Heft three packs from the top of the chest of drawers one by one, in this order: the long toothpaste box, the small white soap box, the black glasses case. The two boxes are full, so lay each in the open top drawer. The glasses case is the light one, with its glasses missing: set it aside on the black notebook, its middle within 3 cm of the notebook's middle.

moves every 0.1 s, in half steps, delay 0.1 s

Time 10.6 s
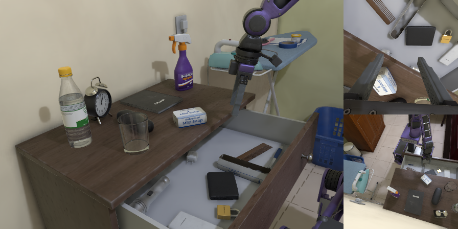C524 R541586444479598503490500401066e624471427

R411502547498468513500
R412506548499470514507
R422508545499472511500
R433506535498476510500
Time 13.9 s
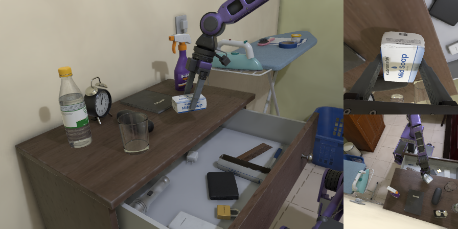C524 R509585459467594491526500403065e608487446

R500482500
hold
R500500500
hold
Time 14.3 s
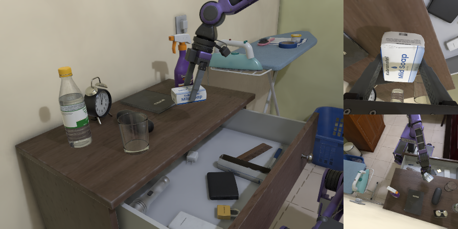C524 R509580459467594491526500403065e609486445

hold
hold
R502502472500510500500
R504504441500522500500
R505504418503530500500
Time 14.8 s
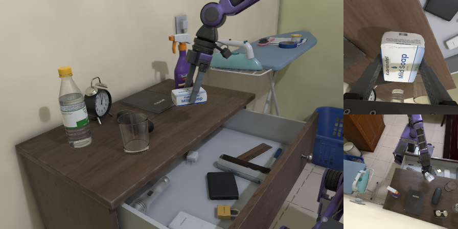C524 R510580454466594492521499402065e609485444

R507508411502536499500
R508508403500538500500
R509506404500538500500
R509506404500536500500
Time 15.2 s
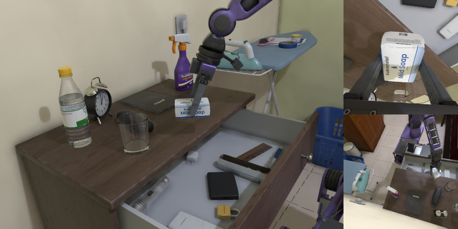C524 R511582434466594502494500400065e609480428

R507510406500536500500e497496430
R507514411500538500500e491504433
R508524418500538500500
R506542431500538500500
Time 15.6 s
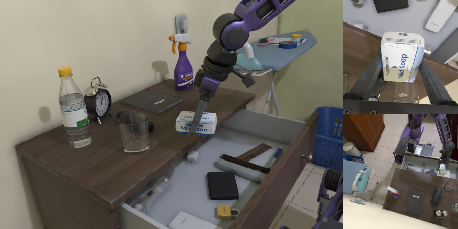C524 R512585414468594512466500406065e608479412

R506560447500538500500
R505580466500536500500
R503594482500534503500
R497604497500532503500
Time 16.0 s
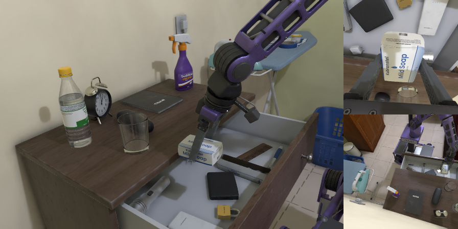C524 R513600404473594520442500419065e602486398

R494604505500526500500
R482596516500518500500
R473586524
R470574526500502500500
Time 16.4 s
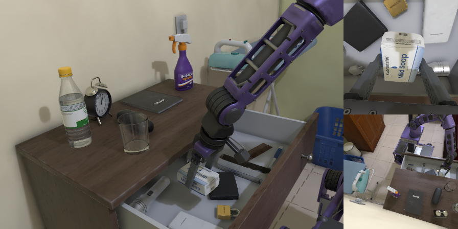C524 R510622406476594525428501430065e590500390

R474562522
R482552513
R491544505
R497530503
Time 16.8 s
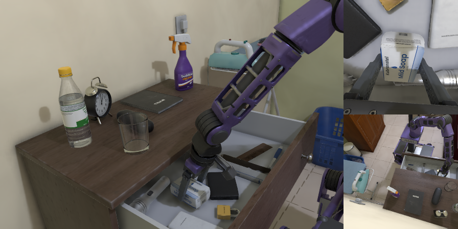C524 R505636410477594525428501430065e582512391

R498518501
R500510500
R500506500500500500515
hold
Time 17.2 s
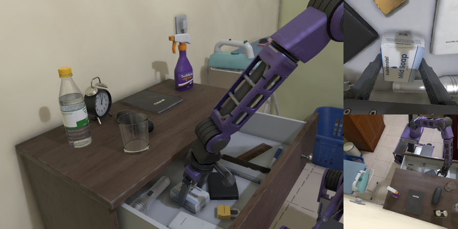C524 R505640410476594525428500430065e580516391

hold
hold
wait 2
R500468500e509476511
R500434500
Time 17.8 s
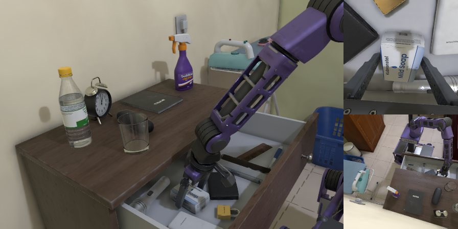C524 R505640410476594525428500430080e580516391

R500408500
R500400500
R500394500
R500394500
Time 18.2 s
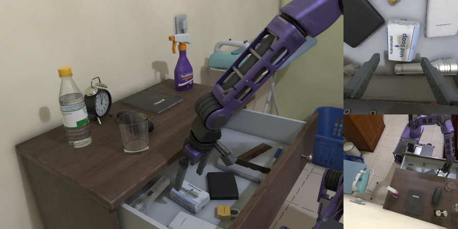C524 R505622410476594525428500430080e586504394

R500394500
R498392501500502500500
R496396511
R497404527501500502500
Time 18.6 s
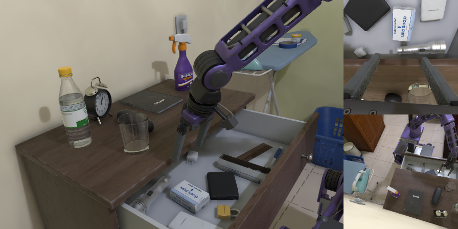C524 R505598410476594525428500431080e595492396

R495434561504502505500e521474530
R489466590508502506500e506488534
R476494603509502508500
R464504601511502509500
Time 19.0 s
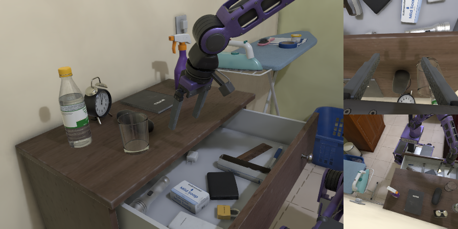C524 R504583423474592528427500431080e600486402

R446508593511502509500
R430508581511502509500
R414508565511502512500
R406508551511502512500
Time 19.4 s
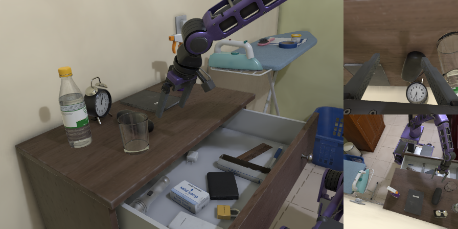C524 R493584443468588536426501433080e592493408

R408508535509502508500
R418506522508502506500
R440504513505500506500
R461502507502500506500
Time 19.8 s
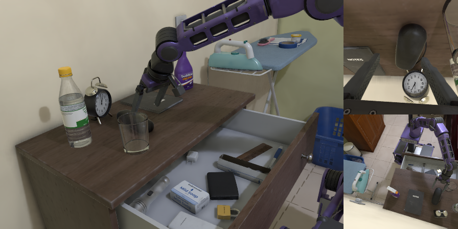C524 R474586452464583542425501434080e580510411

R483500505
R494500500501500502500
hold
hold
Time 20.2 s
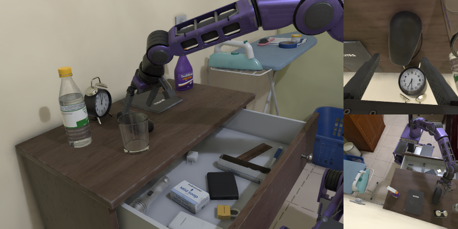C524 R469586454462582543425500434080e577516412

R487526506
R475550511
R476560516
R483546515
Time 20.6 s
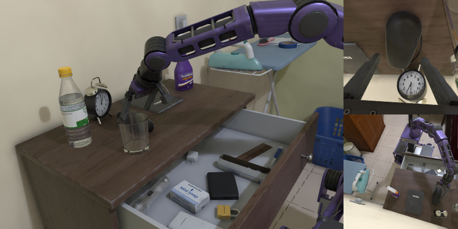C524 R466591455463582543425500434080e575522414

R488536513
R491524508
R497510503
hold
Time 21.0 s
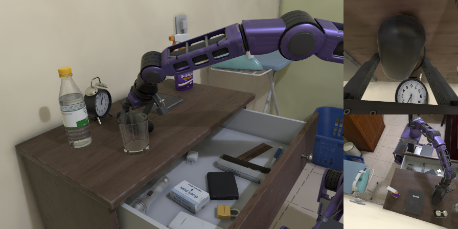C524 R463599457462582543425500434080e572531416

R500500500
R500500500500500500493
hold
R500500500500500500493
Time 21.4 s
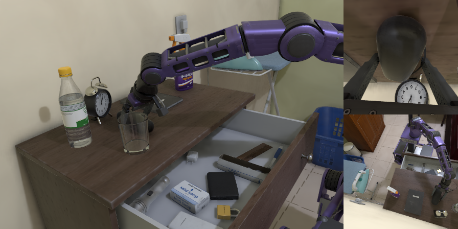C524 R463600458462582543425500434076e572531416

hold
R500494500500500500493
R500468500
R500438500
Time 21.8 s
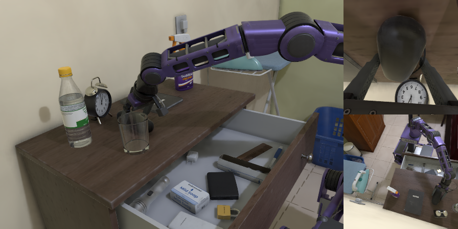C524 R463600458462582543425500434075e572531416

R500424500
R500426500
R500442500
R498462501
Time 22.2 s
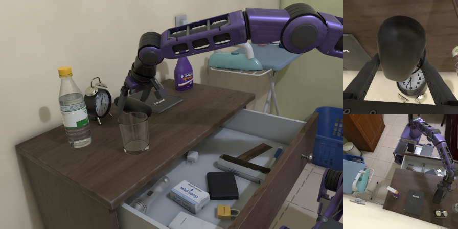C524 R463585458462582543425500434074e573526417

R498482501
R500494500
hold
hold
